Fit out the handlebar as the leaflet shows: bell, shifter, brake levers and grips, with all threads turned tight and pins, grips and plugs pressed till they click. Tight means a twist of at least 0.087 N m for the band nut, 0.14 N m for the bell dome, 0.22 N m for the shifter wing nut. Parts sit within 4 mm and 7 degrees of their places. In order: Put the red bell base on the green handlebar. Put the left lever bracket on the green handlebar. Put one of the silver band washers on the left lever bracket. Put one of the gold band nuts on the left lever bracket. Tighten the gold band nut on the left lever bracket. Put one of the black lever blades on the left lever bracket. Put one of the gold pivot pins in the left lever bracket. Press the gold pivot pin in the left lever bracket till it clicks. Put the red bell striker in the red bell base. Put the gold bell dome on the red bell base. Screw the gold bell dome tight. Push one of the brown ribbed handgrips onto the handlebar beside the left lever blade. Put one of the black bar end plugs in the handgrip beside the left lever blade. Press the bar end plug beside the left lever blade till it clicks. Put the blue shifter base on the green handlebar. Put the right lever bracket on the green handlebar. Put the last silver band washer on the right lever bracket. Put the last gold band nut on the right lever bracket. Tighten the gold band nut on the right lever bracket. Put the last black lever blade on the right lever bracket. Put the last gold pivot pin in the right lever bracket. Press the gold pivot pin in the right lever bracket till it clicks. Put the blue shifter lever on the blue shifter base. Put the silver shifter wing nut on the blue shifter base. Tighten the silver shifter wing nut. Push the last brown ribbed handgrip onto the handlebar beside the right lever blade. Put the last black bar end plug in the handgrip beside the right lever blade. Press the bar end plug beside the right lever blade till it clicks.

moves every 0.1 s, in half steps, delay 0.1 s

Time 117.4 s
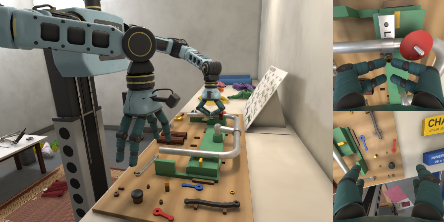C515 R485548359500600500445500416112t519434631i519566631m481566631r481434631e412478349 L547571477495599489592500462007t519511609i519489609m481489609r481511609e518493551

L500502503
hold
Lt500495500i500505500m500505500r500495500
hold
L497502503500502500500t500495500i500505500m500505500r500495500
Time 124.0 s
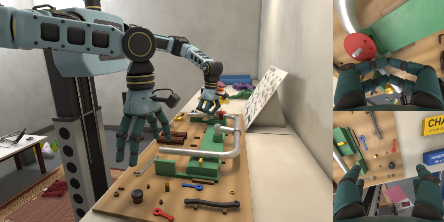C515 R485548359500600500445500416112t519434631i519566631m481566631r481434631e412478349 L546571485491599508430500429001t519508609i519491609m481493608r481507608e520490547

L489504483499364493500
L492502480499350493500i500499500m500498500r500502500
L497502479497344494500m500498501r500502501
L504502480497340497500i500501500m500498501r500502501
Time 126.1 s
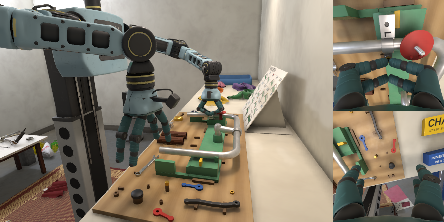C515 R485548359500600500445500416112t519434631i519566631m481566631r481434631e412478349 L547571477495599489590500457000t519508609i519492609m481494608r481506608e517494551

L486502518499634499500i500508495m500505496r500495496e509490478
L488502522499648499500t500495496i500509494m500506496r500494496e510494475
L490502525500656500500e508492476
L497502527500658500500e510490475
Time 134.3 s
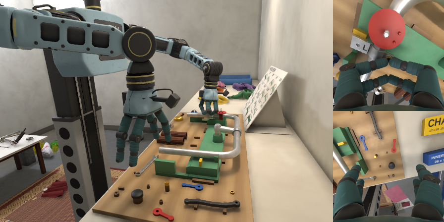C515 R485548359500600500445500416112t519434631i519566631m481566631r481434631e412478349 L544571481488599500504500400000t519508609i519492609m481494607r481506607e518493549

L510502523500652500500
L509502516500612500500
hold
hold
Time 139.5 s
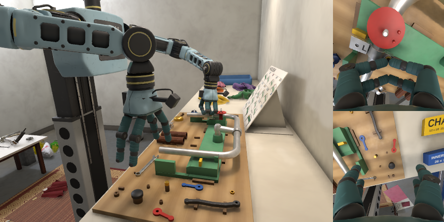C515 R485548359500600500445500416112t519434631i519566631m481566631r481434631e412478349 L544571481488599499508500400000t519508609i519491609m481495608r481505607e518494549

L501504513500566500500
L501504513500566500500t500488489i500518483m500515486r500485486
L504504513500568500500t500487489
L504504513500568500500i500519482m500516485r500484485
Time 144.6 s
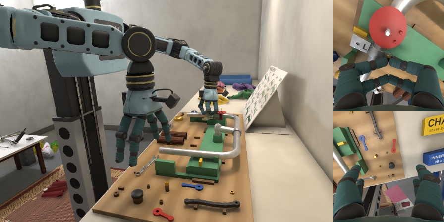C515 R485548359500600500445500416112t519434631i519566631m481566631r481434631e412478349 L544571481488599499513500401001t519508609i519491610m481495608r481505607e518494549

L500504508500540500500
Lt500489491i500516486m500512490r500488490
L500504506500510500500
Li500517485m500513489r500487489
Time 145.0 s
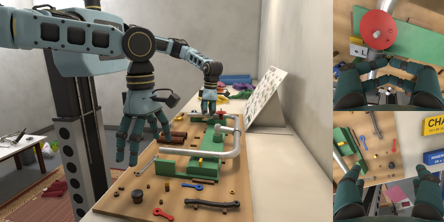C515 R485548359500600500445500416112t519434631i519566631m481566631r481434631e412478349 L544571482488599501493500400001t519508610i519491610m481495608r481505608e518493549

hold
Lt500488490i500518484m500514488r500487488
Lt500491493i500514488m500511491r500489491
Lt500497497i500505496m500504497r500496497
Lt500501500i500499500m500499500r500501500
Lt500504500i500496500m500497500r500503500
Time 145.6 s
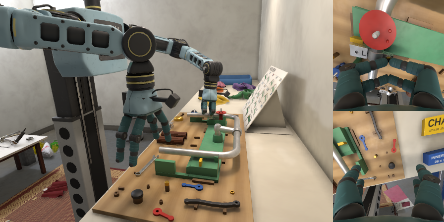C515 R485548359500600500445500416112t519434631i519566631m481566631r481434631e412478349 L544571482488599501491500400002t519509610i519491610m481495608r481505608e518493549

Lm500497499r500503499
Lm500498499r500502499
L499500501m500498500r500502500
Lm500498500
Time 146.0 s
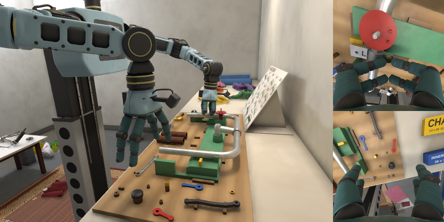C515 R485548359500600500445500416112t519434631i519566631m481566631r481434631e412478349 L544571482488599501491500400008t519512610i519488609m481491608r481509607e518493549

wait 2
L499496501t500503500i500496500m500496501r500505501
L497488503m500495501
L498478504i500497500
L500472503i500500499
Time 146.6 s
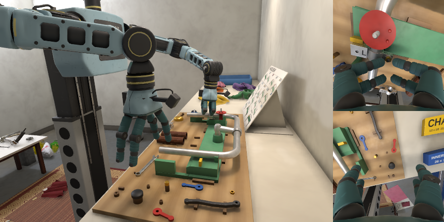C515 R485548359500600500445500416112t519434631i519566631m481566631r481434631e412478349 L544571482488599501491500400014t519515610i519485609m481487608r481513608e518493549

L500472503t500500499
L499476501i500501500
hold
L500492503
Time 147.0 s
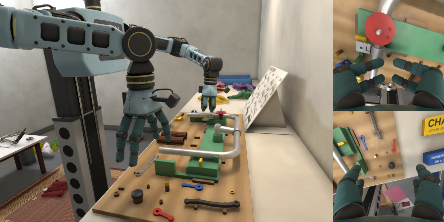C515 R485548359500600500445500416112t519434631i519566631m481566631r481434631e412478349 L544566482488599501492500400014t519515609i519485609m481485609r481514609e518491550

L500498503
hold
hold
L509498516499502499500t500502500i500498500m500498500r500503500
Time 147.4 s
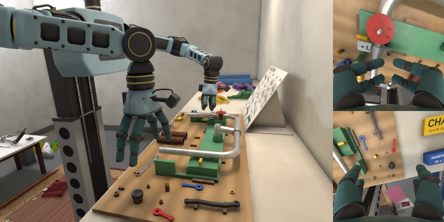C515 R485548359500600500445500416112t519434631i519566631m481566631r481434631e412478349 L544565482488599501492500400014t519515609i519485609m481485609r481514609e518491550

L524492532499506499500
L548484559499510496500
L570480582497514494500
L587484602498518491500
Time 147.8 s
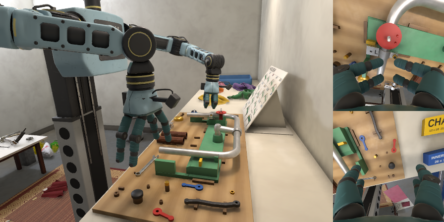C515 R485548359500600500445500416112t519434631i519566631m481566631r481434631e412478349 L549563487489599501488500401018t519517609i519483609m481483609r481517609e518490552

L597490612496520490500e493482528
L598510616498522489500e495490518
L595532613498520489500
L587558604499518490500
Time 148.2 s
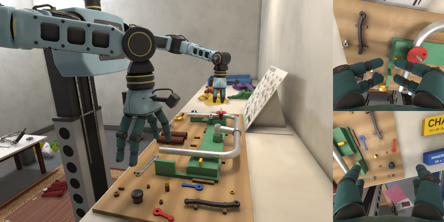C515 R485548359500600500445500416112t519434631i519566631m481566631r481434631e412478349 L564562504494600500477499403018t519517609i519483609m481483609r481517609e516487559

L577574593499516490500
L560572572500514492500
L543560553500510492500
L524540532
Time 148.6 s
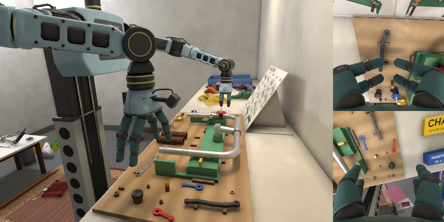C515 R485548359500600500445500416112t519434631i519566631m481566631r481434631e412478349 L576572518498600500469499405018t519517609i519483609m481483609r481517609e516491557

hold
hold
hold
hold
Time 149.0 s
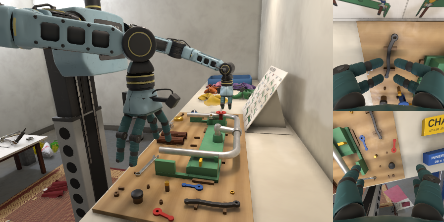C515 R485548359500600500445500416112t519434631i519566631m481566631r481434631e412478349 L578576521500600500467500405018t519517609i519483609m481483609r481517609e516493556

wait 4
L497510503
L494522503
L493536504
L490544504500498500500
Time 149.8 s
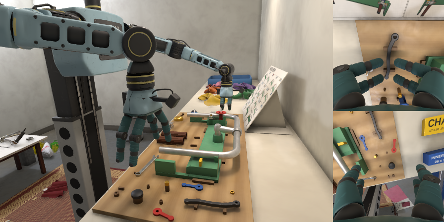C515 R485548359500600500445500416112t519434631i519566631m481566631r481434631e412478349 L578578521500600500467500405018t519517609i519483609m481483609r481517609e516493556

L491546505
L493542504
L497534503
L499526501
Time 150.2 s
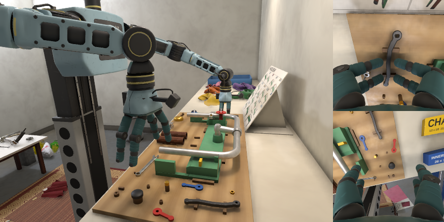C515 R485548359500600500445500416112t519434631i519566631m481566631r481434631e412478349 L577584521500600500468500405018t519517609i519483609m481483609r481517609e515496554

hold
hold
L500504503
hold
hold
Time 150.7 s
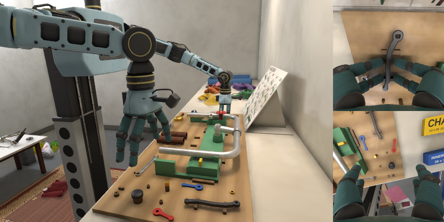C515 R485548359500600500445500416112t519434631i519566631m481566631r481434631e412478349 L577587521500600500468500405018t519517609i519483609m481483609r481517609e515498553

Lt500495500i500505500m500505500r500495500
hold
Lt500495500i500505500m500505500r500495500
Lt500495500i500505500m500505500r500495500
Lt500495500i500505500m500505500r500495500
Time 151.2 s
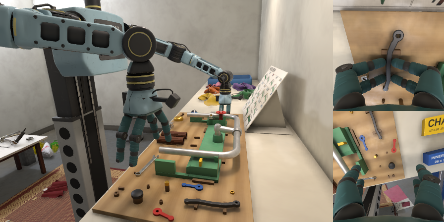C515 R485548359500600500445500416112t519434631i519566631m481566631r481434631e412478349 L577587521500600500468500405008t519512609i519488609m481488609r481513609e515498553

Lt500499500i500501500m500501500r500499500
Lt500498498i500505496m500504497r500496497
Lt500495495i500509492m500509493r500492493
Lt500493494i500512490m500511491r500489491
hold
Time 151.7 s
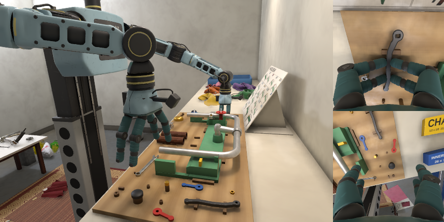C515 R485548359500600500445500416112t519434631i519566631m481566631r481434631e412478349 L577587521500600500468500405004t519510608i519490609m481490609r481510608e515498553

Li500511492
Lr500490493
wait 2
L500498503
L499494501
L494484500
L486472497
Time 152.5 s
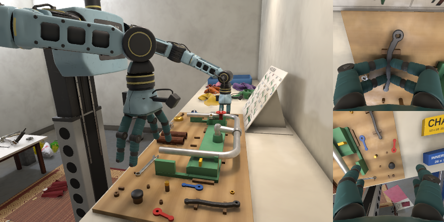C515 R485548359500600500445500416112t519434631i519566631m481566631r481434631e412478349 L577586521500600500468500405003t519510608i519490608m481491608r481510608e515498553

L469456493500500503500
L450444486
L427440480501500504500
L409444472501500504500
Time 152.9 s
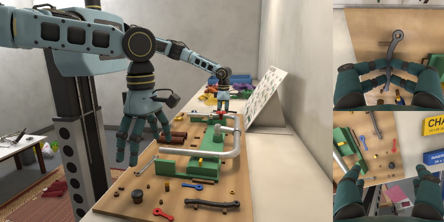C515 R485548359500600500445500416112t519434631i519566631m481566631r481434631e412478349 L573580520500600500468500405003t519510608i519490608m481491608r481510608e514494559

L394458467501500507500
L386470464501500507500
L384480465501500507500
L391486467501500507500
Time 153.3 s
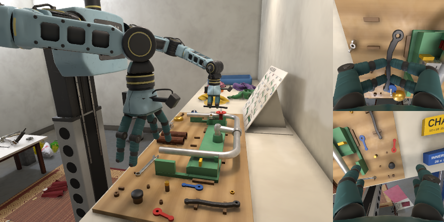C515 R485548359500600500445500416112t519434631i519566631m481566631r481434631e412478349 L558572514498600501468501405003t519510608i519490608m481491608r481510608e510489568

L411490473501500507500
L434492482
L458496490500500506500
hold
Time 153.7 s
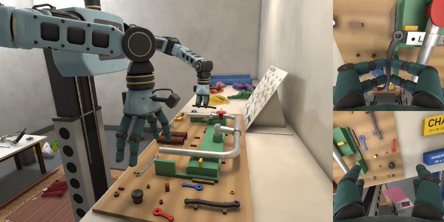C515 R485548359500600500445500416112t519434631i519566631m481566631r481434631e412478349 L543570509496600502468501405003t519510608i519490608m481491608r481510608e508488572

hold
hold
hold
hold
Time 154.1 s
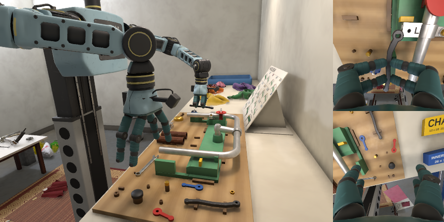C515 R485548359500600500445500416112t519434631i519566631m481566631r481434631e412478349 L540570509494600502468500405003t519510608i519490608m481491608r481510608e507488572

hold
L500502503
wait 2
L496504501e510496488
L490506498
L483510494500502500500
L476512489
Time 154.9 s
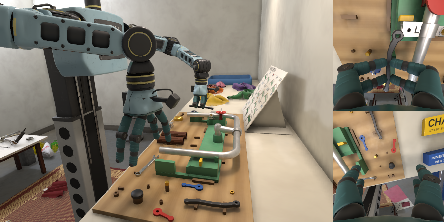C515 R485548359500600500445500416112t519434631i519566631m481566631r481434631e412478349 L540570509494600502468500405003t519510608i519490608m481491608r481510608e508488572

L474516489500504500500
L478520491
L485522492
L492522494
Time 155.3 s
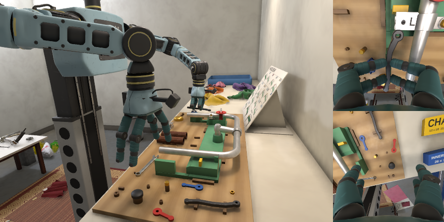C515 R485548359500600500445500416112t519434631i519566631m481566631r481434631e412478349 L536572507494600502467500406003t519510608i519490608m481491608r481510608e508489571

L497518497
L501514499
L506510500
L506506500
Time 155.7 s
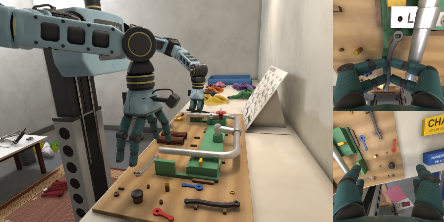C515 R485548359500600500445500416112t519434631i519566631m481566631r481434631e412478349 L536575505494600502466500406003t519510608i519490608m481491608r481510608e509490570

L507504499
L507502499
hold
hold
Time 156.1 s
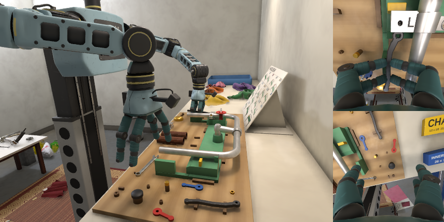C515 R485548359500600500445500416112t519434631i519566631m481566631r481434631e412478349 L537575505494600502466500406003t519510608i519490608m481491608r481510608e509490569

L501502501
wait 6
L500502503
L503502503
L506502500
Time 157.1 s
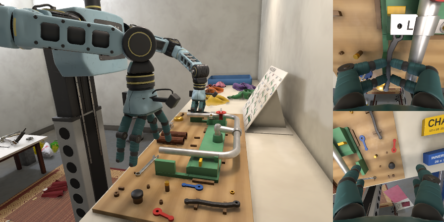C515 R485548359500600500445500416112t519434631i519566631m481566631r481434631e412478349 L537575505494600502466500406003t519510608i519490608m481491608r481510608e509490569

L510502499
L511502498
L511502498
L509500498
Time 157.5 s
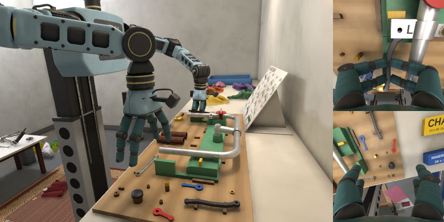C515 R485548359500600500445500416112t519434631i519566631m481566631r481434631e412478349 L539575504494600502466500406003t519510608i519490608m481491608r481510608e510491568

L507500499
L504502499
hold
hold
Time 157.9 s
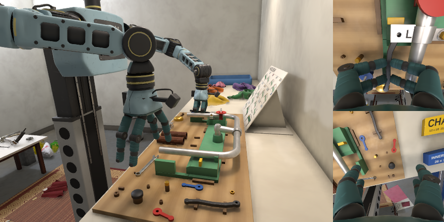C515 R485548359500600500445500416112t519434631i519566631m481566631r481434631e412478349 L540575504494600502466500406003t519510608i519490608m481491608r481510608e510491567

hold
Lt500496497i500508495m500508494r500492495
Lt500499499i500503498m500503498r500497498
Lt500501500i500499500m500499500r500501500
Lt500503500i500497500m500497500r500503500
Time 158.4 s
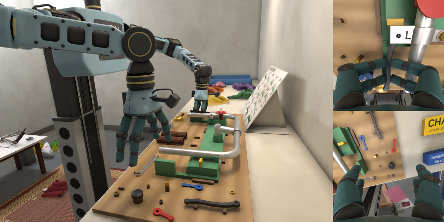C515 R485548359500600500445500416112t519434631i519566631m481566631r481434631e412478349 L540575504494600502466500406005t519510608i519490609m481490608r481511608e511491567

Lt500503500i500497500m500497500r500503500
hold
Li500498500m500498500
Lt500501500r500501500
hold
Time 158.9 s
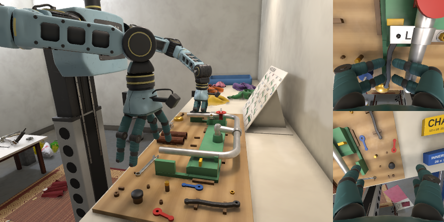C515 R485548359500600500445500416112t519434631i519566631m481566631r481434631e412478349 L540575504494600502466500406012t519514608i519486609m481486609r481514609e511491567

Lt500501500i500499500m500499500
Lt500501501
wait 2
L500494503
L500486503
L500474503
L499466501
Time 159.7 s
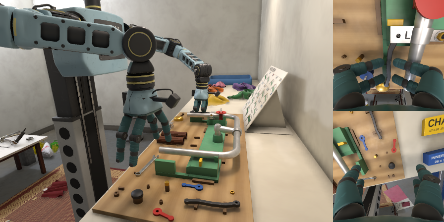C515 R485548359500600500445500416112t519434631i519566631m481566631r481434631e412478349 L540574504494600502466500406014t519515609i519485609m481485609r481514609e510491567

L499466501
L498470504
hold
hold
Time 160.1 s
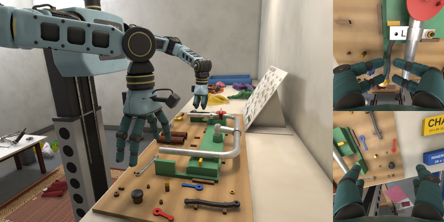C515 R485548359500600500445500416112t519434631i519566631m481566631r481434631e412478349 L540569504494600502466500406014t519515609i519485609m481485609r481514609e510489568

L499498501
hold
hold
hold
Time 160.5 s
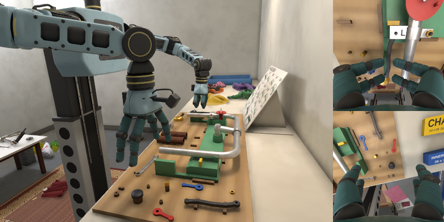C515 R485548359500600500445500416112t519434631i519566631m481566631r481434631e412478349 L540568504494600502466500406014t519515609i519485609m481485609r481514609e510488569

L500502503
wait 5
L501502507499510499500t500503500i500497500m500497500r500504500
L504504513499524499500
L508506520500546497500
L512508527500566497500
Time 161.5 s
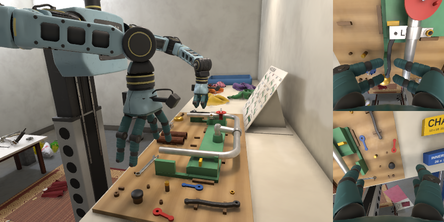C515 R485548359500600500445500416112t519434631i519566631m481566631r481434631e412478349 L540568504494600502462500408018t519517609i519483609m481483609r481517609e510488569

L515510535499584496500m500499500
L518510538499594496500
L521510541502598496500
L521510541502600496500e498486507
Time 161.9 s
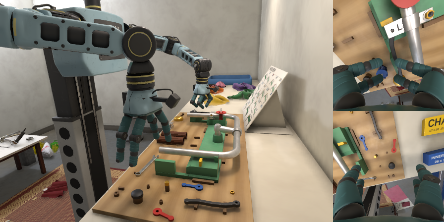C515 R485548359500600500445500416112t519434631i519566631m481566631r481434631e412478349 L543569509497600504428501430020t519518609i519482609m481482609r481518609e508487571

L519510542504602496500
L519512542506602497500
L519512542506602497500
L519512542507602499500
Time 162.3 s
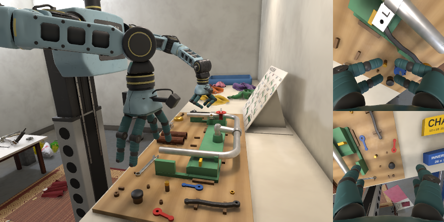C515 R485548359500600500445500416112t519434631i519566631m481566631r481434631e412478349 L546570515502600506402503479020t519518609i519482609m481482609r481518609e507486573

L519512542507602499500
L518510540510600499500
L519510539510598499500
L517510536511590501500
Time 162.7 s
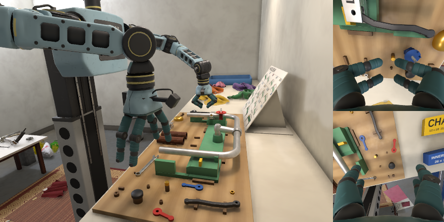C515 R485548359500600500445500416112t519434631i519566631m481566631r481434631e412478349 L549572521506600507406504534020t519518609i519482609m481482609r481518609e505485575

L514508530508574500500
L510506523507554499500
L506504516504534499500
hold
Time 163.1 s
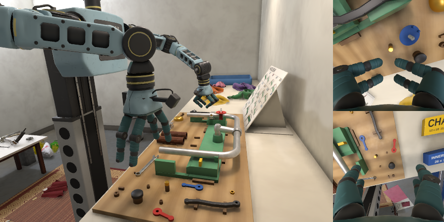C515 R485548359500600500445500416112t519434631i519566631m481566631r481434631e412478349 L552573526510599509429501570020t519518609i519482609m481482609r481518609e504485577

L500504506501506501500
hold
hold
L499502501500500500500
